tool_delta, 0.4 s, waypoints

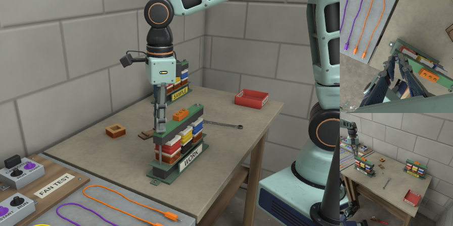R -27 355 738, -1 100 0, -21 -1 98, 12. Base. Camera 530, 0 40 91, 100 0 0

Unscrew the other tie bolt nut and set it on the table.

R499500500501500400488 B500500500
